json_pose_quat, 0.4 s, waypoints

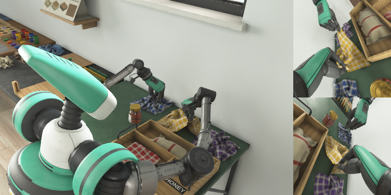R 674 -70 143, 22 -5 -98, 23 97 0, 0, tips 15 40 125, 16 53 126, 7 45 63, -10 43 56, -22 42 51. L 670 144 143, 20 5 -98, -29 96 -1, 0, tips 14 -39 124, 18 -51 125, 6 -44 67, -10 -41 59, -22 -40 54. Base. Camera -243 -641 888, 62 59 -52, 70 -71 5
{"right": {"position": [0.674, -0.070, 0.143], "rotation": [0.111, 0.114, 0.987, -0.013], "gripper": 0.000, "thumb": [0.015, 0.040, 0.125], "index": [0.016, 0.053, 0.126], "middle": [0.007, 0.045, 0.063], "ring": [-0.010, 0.043, 0.056], "little": [-0.022, 0.042, 0.051]}, "left": {"position": [0.670, 0.144, 0.143], "rotation": [0.103, -0.145, 0.984, 0.012], "gripper": 0.000, "thumb": [0.014, -0.039, 0.124], "index": [0.018, -0.051, 0.125], "middle": [0.006, -0.044, 0.067], "ring": [-0.010, -0.041, 0.059], "little": [-0.022, -0.040, 0.054]}, "base": [0.000, 0.000, 0.000]}

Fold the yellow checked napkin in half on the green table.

{"right": {"position": [0.673, -0.073, 0.156], "rotation": [0.120, 0.121, 0.985, -0.014], "thumb": [0.017, 0.061, 0.117], "index": [0.020, 0.032, 0.117], "little": [-0.021, 0.042, 0.051]}, "left": {"position": [0.671, 0.148, 0.156], "rotation": [0.117, -0.141, 0.983, 0.012], "thumb": [0.015, -0.043, 0.122], "index": [0.018, -0.048, 0.124], "middle": [0.006, -0.044, 0.068], "ring": [-0.010, -0.041, 0.060], "little": [-0.021, -0.040, 0.054]}}
